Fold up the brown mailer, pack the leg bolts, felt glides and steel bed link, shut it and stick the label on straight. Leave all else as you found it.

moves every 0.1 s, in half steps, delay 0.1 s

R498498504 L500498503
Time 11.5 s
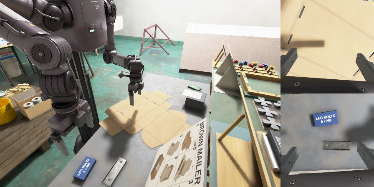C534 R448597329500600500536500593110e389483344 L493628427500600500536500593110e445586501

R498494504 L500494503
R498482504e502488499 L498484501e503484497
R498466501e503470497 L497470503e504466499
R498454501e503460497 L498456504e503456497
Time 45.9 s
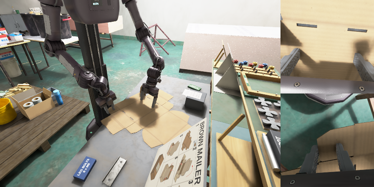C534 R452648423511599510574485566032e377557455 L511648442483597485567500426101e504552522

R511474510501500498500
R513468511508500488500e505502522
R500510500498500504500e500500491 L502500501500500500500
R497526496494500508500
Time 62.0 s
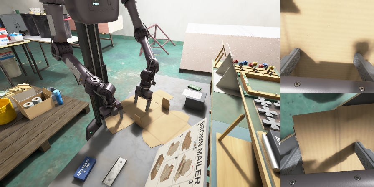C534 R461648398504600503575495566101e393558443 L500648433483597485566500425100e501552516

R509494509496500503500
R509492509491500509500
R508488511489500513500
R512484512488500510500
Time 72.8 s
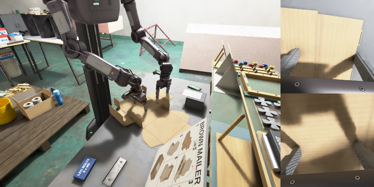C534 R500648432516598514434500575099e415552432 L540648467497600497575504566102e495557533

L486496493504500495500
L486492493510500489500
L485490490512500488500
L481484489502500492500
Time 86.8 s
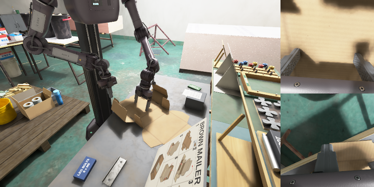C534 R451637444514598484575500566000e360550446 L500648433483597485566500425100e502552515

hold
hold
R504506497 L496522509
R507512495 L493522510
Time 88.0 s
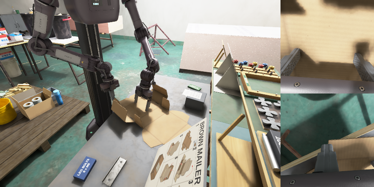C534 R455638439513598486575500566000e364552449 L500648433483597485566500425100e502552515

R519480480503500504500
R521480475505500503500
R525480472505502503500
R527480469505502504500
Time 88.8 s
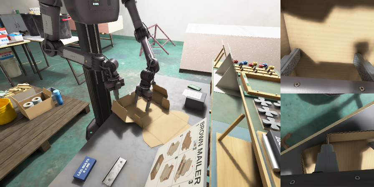C534 R464630429505600494575500566000e377557457 L500648433483597485566500425100e502552515

R527506467505500504500
R522508473505500503500
R504492493500500500500 L496522509
R488468512496500498500 L496522507
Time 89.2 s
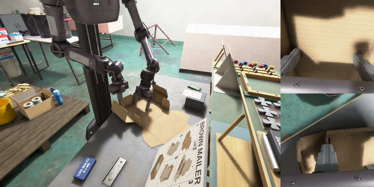C534 R468629425503600496575500566000e384559458 L500648433483597485566500425100e502552516

R496450503495500496500 L497522505
R517448479 L500522504
R543466450495500496500 L501522503
R563490431494500495500 L502522501
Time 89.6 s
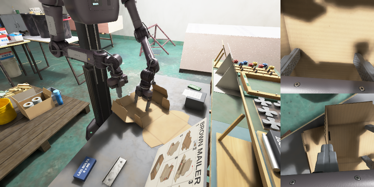C534 R472620421506600493575500566000e385559457 L500648433483597485566500425100e502552515

R567502424494500495500
R567502422494500495500
R567500422494500495500
R567500424492500494500
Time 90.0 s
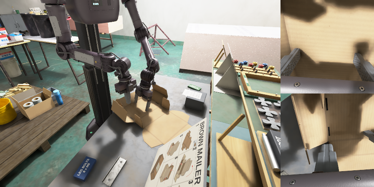C534 R487620404510599489575500566000e400559447 L500648433483597485566500425100e502552515

R567502424492500494500
R564502424495500493500
R559506429495500493500
R551516441
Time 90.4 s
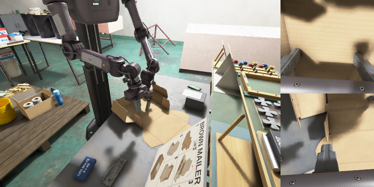C534 R501621387514598484575500566000e414554437 L500648433483597485566500425100e502552515

R530540466500500500500
R510564489505500504500
R496578503507500508500
R494576508508500506500
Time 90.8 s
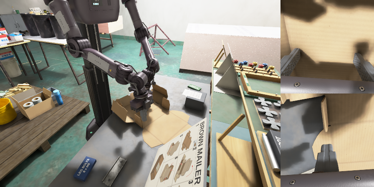C534 R505633383511598487575500566000e425549432 L500648433483597485566500425100e502552515

R488548512506500505500
R486514515502500501500
R486496515
R482494518500500500500
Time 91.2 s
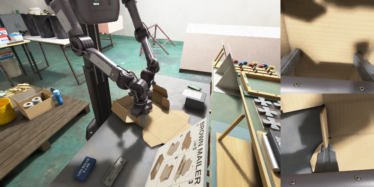C534 R503638385511599488575500566000e425549432 L500648433483597485566500425100e502552515

R479494521500500500500e463518511
R477492524500500500500
R473492527498498499500
R472492529497498501500
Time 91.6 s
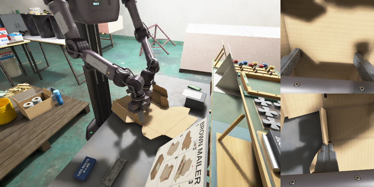C534 R501634388514598485575499566000e416553435 L500648433483597485566500425100e502552515

R469492532499500502500
R468492533500500500500
R465496534498500499500
R467498535498500499500
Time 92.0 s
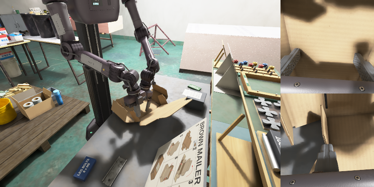C534 R496630394517597482575499566000e406556439 L500648433483597485566500425100e502551515

R464504536498500499500
R465510539496500498500
R463516540496500498500
R466520537498498499500 L502516501
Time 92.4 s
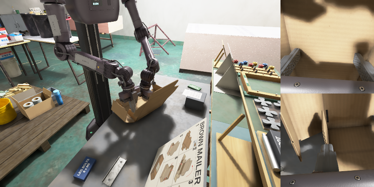C534 R488630403520596478575500566000e395558442 L500648433483597485566500425100e502551515

R480516523 L503494499
R491508509500500500500 L502466501498500499500
L502436510493500492500
L502424528488500483500
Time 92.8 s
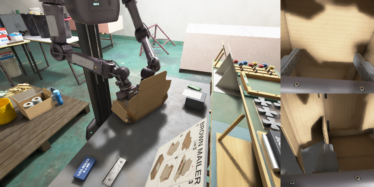C534 R487631404520595478575499566000e391558443 L501641433486598483566497425100e503553521

L500418540485500477500
L501416547484500474489
L507426559490498475500
L513442569497498479468
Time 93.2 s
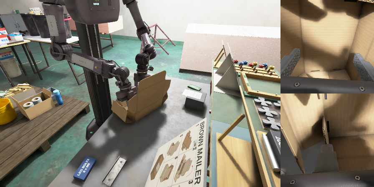C534 R487631404520595478575500566000e391558443 L502623444504596473564477427100e506553542

L523460580506496483500
L530476588512496484463
L531490582515496487500
L526504566513496491491
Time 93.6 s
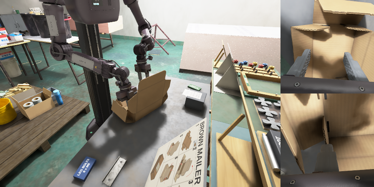C534 R487631404520595478575500566000e392558443 L508617461515597480564475427053e508549556

L515530537
L508546511504498497500
L504532502
L500510500
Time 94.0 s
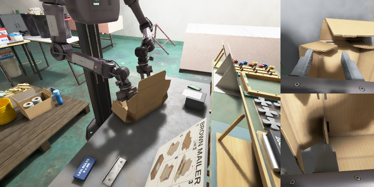C534 R487631404520595478575500566000e392558443 L511624466518597484564476427052e511547557

hold
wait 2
L497500501
L495500502
hold
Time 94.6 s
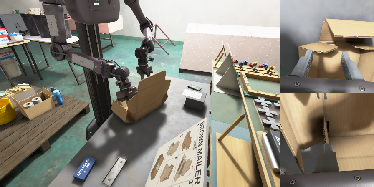C534 R487631404520595478575500566000e392558443 L511624466518597484564476427052e511547557

hold
hold
L496514503
L496526505
L503518495
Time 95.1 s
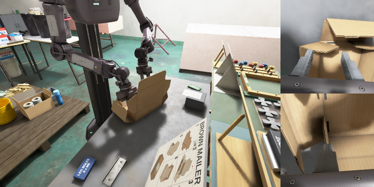C534 R487631404520595478575500566000e392558443 L510627467518597484564476427052e512546557

L514506480
L519498474502500501500
L521500475505498504500
L525504472509500509500
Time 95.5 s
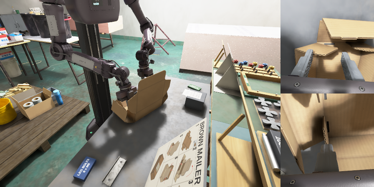C534 R487631404520595478575500566000e392558443 L513628463517597485564478427052e511549552

L526510470513500511500
L523516471513500511500
L521520475514500512500
L520526477514500512500
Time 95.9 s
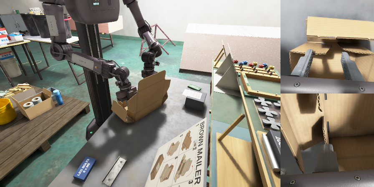C534 R487631404520595478575500566000e392558443 L519629456509599494565490425052e507553536

L517530479513500511500
L507526490508500506500
R496500503 L497520501
R497480501
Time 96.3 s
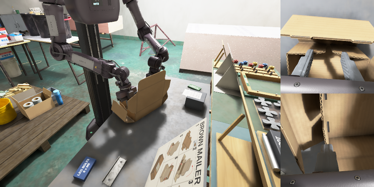C534 R486631404520595478575500566000e392558443 L522632452503600502566500425051e507552527

R501458498500500500540 L497518505
R499440502498500499540
R489436508497498496540
R471454519495498488540 L497518505501500503500
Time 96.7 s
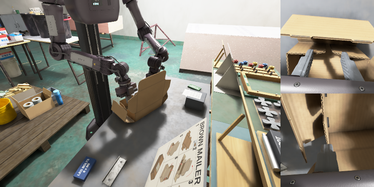C534 R486621405521595477575500567000e388558445 L522632452504600502566499425051e507552527

R453476533494496479540
R439496533498492472540e396478536
R438508523501490471540
R460508514503492481540
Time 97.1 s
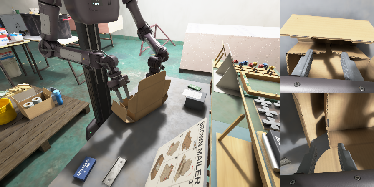C534 R475617411537590476571489570052e367554452 L522632452503600501566499425051e507552527

R488502505501498494540
R503500499500500500536
hold
hold
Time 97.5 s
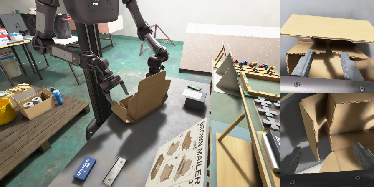C534 R472618412543588478568485571109e365553453 L522632451503600501566499425051e507552527

R502532492507496495500
R504562487515492487500
R507570495518490486500
R510562507517490488500
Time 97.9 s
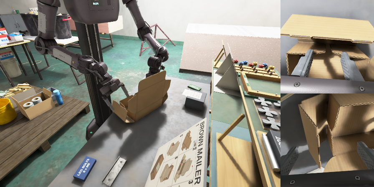C534 R472626410548586486564476573110e369555454 L522632451503600501566499425051e507552527

R515536514511494492500
R521510521504496495500
R521494521502498496500
R521488521501498494500
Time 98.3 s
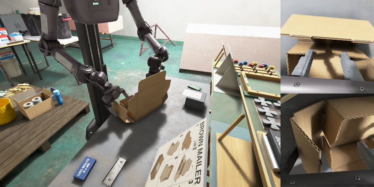C534 R476632413554584494559467574110e372556454 L522632451503600501566499425051e507552527

R523486522502496492500
R524480523502496492500
R523482525501496494500
R523484525499498493500
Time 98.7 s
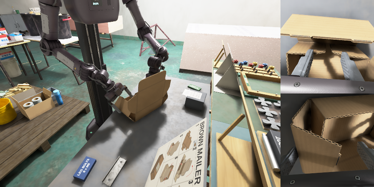C534 R480629418558581496556464575110e373556456 L522632451503600501566499425051e507552527

R525486526497498492500
R525488526497498492500
R516494517498498495500
hold
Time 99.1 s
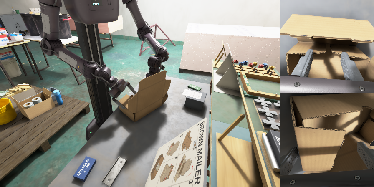C534 R485626423562578495553462576110e373556458 L522632452503600501566499425051e507552527

R502500501
hold
hold
hold
R500498491505514494487 L496518507
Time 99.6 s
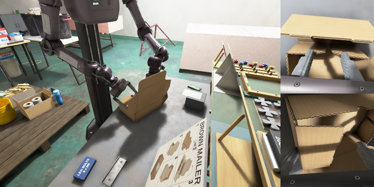C534 R486626423563578495553462576110e373556458 L522632451503600501566499425051e507552527

R497496483511528487474
R496496480514532485500
R496498480513530486462
R495500487507518490500
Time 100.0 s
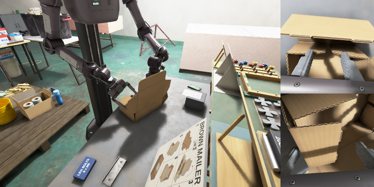C534 R485626419568572487564450559091e373556464 L522632451503600501566499425051e507552527

R493504492503506495469 L495518506
R494506495502500496500
R498508499500498500487
R500520496482498522500
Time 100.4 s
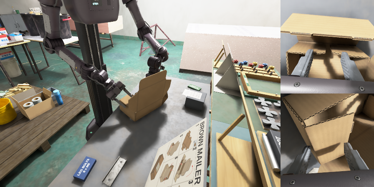C534 R482627416569571486564449557051e372555465 L522632451504600501566499425051e507552527

R508528497465498545495
R509530495457498550500
R506532496462498546491
R499532493473500533500
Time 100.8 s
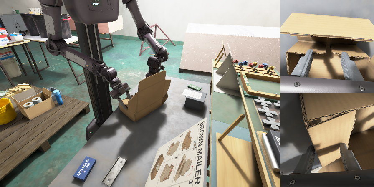C534 R483633414543583464574490566038e380558460 L522632451503600501566499425051e507552527

R501532494487500518493
R500534491495500506500
R499534493499500502493
R496534494500500500495
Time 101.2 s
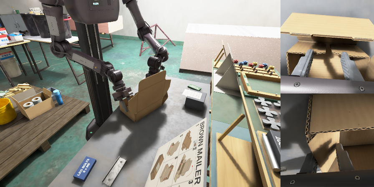C534 R483640413536584459575500566026e385559458 L522632451503600501566499425051e507552527

R497536496500498500490
R495528496501498503490
R494516495501500503483
R489504490
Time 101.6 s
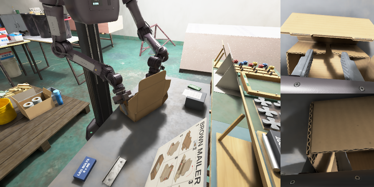C534 R482644411537583459575500566012e386559458 L522632451503600501566499425051e507552527

R492500494
R495498497
hold
R496498498
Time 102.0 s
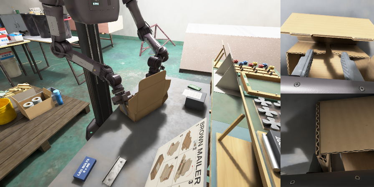C534 R482644411537584459575500567010e385559458 L522632451503600501566499425051e507552527

hold
hold
hold
R496508498
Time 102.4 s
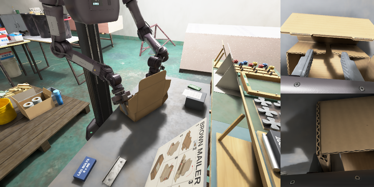C534 R482644411537584459575500567009e385559457 L522632451503600501566499425051e507552527

R496516498
R498522499
R498528499
R496530500
